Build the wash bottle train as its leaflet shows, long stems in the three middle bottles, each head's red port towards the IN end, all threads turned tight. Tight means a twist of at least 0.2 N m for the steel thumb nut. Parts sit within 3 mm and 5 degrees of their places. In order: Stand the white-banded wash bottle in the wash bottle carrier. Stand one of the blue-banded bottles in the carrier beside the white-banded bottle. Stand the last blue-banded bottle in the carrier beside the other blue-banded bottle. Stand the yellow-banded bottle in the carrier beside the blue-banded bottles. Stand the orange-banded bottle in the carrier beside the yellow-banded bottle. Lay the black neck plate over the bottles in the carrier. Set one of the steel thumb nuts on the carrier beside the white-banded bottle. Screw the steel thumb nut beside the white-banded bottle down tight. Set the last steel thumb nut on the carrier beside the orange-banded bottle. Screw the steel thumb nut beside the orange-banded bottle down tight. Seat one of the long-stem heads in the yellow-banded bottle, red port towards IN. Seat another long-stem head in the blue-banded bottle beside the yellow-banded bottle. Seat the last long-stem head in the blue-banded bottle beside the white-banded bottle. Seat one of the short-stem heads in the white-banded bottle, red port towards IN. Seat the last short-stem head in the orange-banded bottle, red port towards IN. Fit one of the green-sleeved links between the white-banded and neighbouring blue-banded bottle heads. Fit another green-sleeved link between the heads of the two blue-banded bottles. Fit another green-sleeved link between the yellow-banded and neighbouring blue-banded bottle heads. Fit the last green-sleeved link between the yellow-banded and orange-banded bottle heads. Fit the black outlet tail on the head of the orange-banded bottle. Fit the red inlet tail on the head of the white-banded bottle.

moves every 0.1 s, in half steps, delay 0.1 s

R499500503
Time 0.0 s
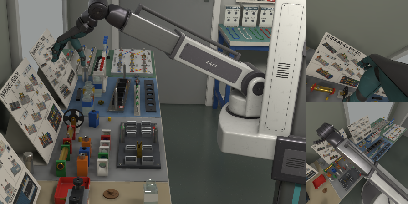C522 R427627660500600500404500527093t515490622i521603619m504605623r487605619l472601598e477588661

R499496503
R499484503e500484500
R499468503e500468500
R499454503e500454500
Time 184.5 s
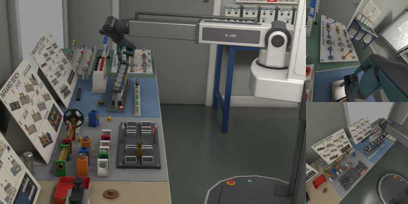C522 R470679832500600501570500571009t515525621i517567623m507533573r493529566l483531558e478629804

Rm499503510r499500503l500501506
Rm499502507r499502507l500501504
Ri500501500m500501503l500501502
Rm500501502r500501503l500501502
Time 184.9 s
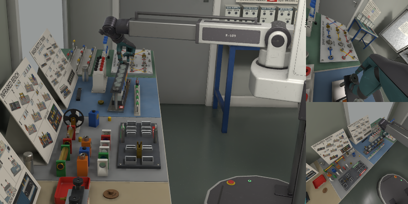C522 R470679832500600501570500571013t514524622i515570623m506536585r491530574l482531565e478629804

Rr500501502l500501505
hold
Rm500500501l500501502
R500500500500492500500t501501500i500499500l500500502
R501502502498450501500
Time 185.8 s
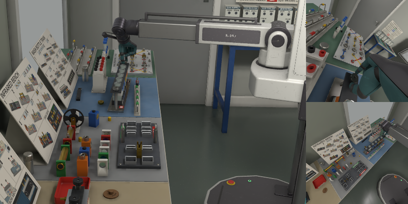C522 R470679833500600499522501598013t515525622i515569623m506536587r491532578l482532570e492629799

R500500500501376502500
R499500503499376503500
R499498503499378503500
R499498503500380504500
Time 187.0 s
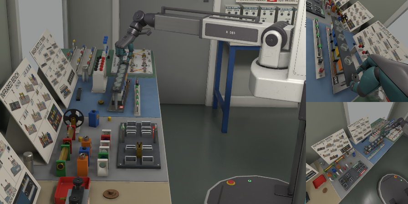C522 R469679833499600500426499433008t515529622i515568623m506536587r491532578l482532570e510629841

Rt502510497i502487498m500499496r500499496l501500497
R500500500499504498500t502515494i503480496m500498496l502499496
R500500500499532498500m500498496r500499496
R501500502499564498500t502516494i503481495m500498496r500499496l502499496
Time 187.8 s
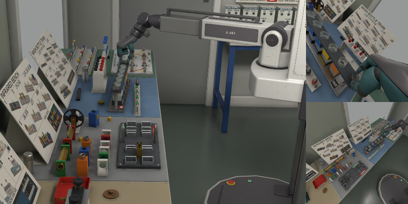C522 R469679833500600499403500476003t515531621i516566623m506533579r492530572l483530563e518629831

R502500503501588502500i503481496m500499496r500499496
R502500503502586499500m500499496r500499496l500501498
R502500503502586499500
R502500503502588499500t503516494m500500497r500500496l500501499
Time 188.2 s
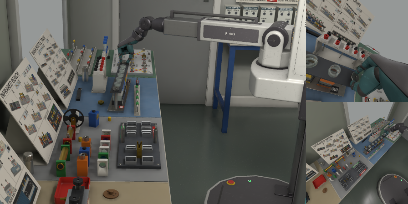C522 R470679833499600499407500537003t515531622i517566623m507532575r492529568l484530559e520629816

R504500502502588499500
R501500502500500500500t506517494m500500497r500500497l500500499
hold
Rt508517494i500484496m500500498r500500497
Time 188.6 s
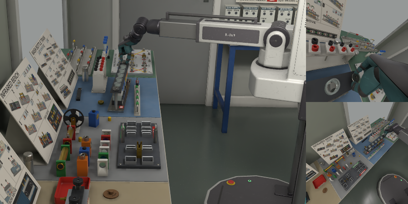C522 R469679832500600499429501570003t512530622i517565623m507532571r492529566l483531557e516629808

hold
hold
R501498502
R499488503
R499476503t505514496i502489498
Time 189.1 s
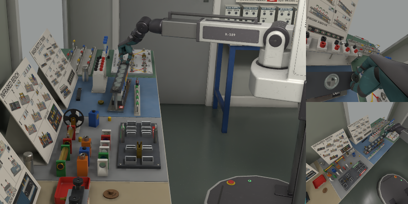C522 R470679833499600499423500564004t514529622i516564623m507532570r492528564l483531556e517629809

R498466501t502505499i501496500r500500499
R500460500t500501500i500501500r500500501
R500470500t497491502i498510502m500501506r500500503l500501504
R499480503t498489501i498511501m500501510r500501506l500500505
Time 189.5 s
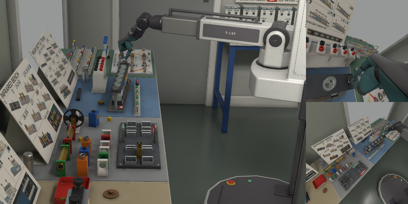C522 R470673833499600499423500564000t517535621i517559622m507532570r492528564l483531556e517624809

R498488501t499490500i499510501m500501508l500501509
Rt500491500i500509500r499502509l500500505
Rm500501505l500501508
Rm500501505r499502506
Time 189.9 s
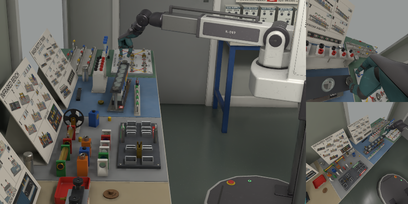C522 R469670833499600499423500564015t515523622i515572623m507533579r492530572l483531564e517621809

Rt500499500m499501505l500501506
Rt500499500i500502500m499501503l500501502
Rt500493501i501509500m499505509l500501502
Rt500483501i502518498m498522529
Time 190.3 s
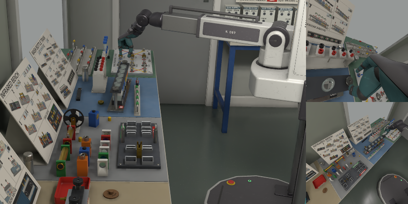C522 R469670833499600499423500564020t515520622i515575623m506534584r491532578l482532569e517621809

Rt500475500i505521497m498551537
Rt500477499i506520496m500558529
Ri506513497m502545512
Rm502527501
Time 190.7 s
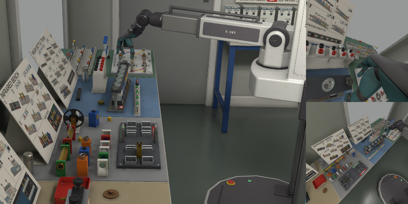C522 R469670833499600499423500564075t515497623i520597621m504577622r491532578l482532570e517621809

Rm501513499
hold
Rt500503500i501497501m500494500
Rt500507500i501493502m500489500
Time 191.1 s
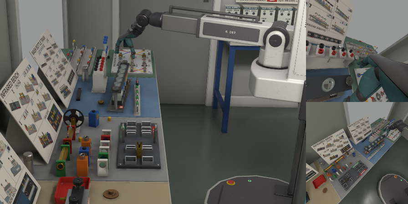C522 R469670833499600499423500564093t515490622i523604619m506604623r491532578l482532570e517621809

Rt500510500i500491503m500488500
Rt500511500i500492502m500490500
Rt500511500i500493502m500490500
Rt500511500i500492501m500489500
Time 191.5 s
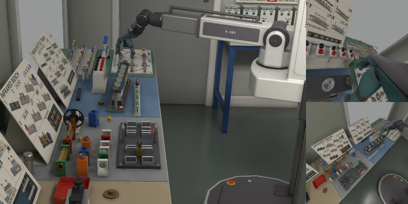C522 R469670833499600499423500564078t515500622i524595622m506592623r491532578l482532570e517621809

Rt500510500i500490501m500489500
Rt500507500i500489501m500489500
Rt500506500i500489500m500495500
Rt500505500i500490500m500496500
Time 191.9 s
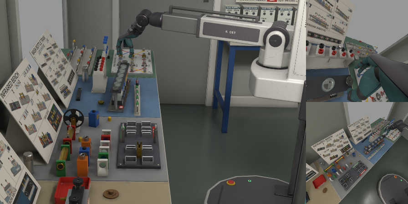C522 R469670833499600499423500564054t515512622i524584623m506578623r491532578l482532570e517621809

Rt500506500i500497500
Rt500506500i500498500
Rt500501500i500498500
Rt500501500
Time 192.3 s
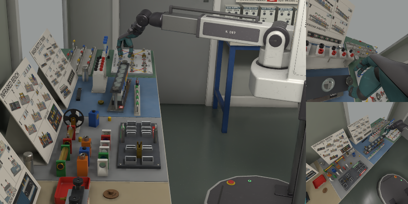C522 R469670833499600499423500564042t515519622i524577623m506575623r491532578l482532570e517621809

Rm500499500
Rt500502500
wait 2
R499502503500494500500
R501504502500486500500
R501506502500472500500
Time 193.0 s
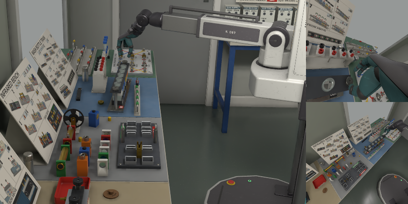C522 R469670833499600499422500563038t515521622i524574623m506574623r491532578l482532570e517621810

R500508500500454500500
R500510500500444500500
R501512502498440501500
R501512502498444501500
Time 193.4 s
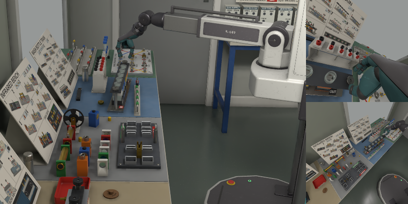C522 R470672833500600500407500537038t515521622i524574623m506574623r491532578l482532570e520623816

R499510503499452503500
R500512500500466500500
R501518502500482500500
R501524502
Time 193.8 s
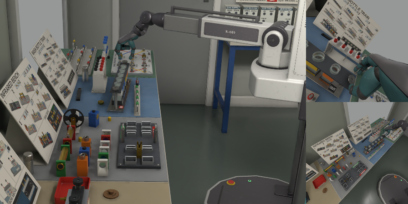C522 R470674833500600500400500504038t515521622i524574623m506574623r491532578l482532570e520625824

R500524500
R500518500
hold
hold
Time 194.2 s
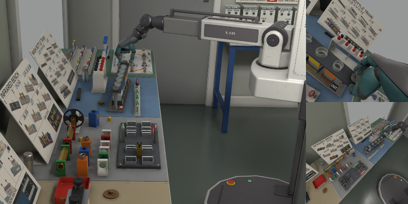C522 R470679833499600500400499501038t515521622i524574623m506574623r491532578l482532570e520629825

hold
R498500501t500504500i500496500m500497500
Rt500508498m500496499r500499498
R497500499t500502500i500498500m500499500r500500499
Rt500502500i500497500m500497500
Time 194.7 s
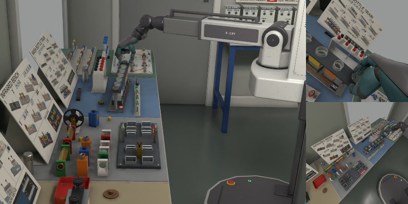C522 R470679833499600500400499501032t515524622i524571623m506571623r491532578l482532570e520629825

R498500501t500503501i500494500m500496501
Rt500504500m500495500
Rt500505500i500494500m500495500
Rt500501500i500494499m500494500
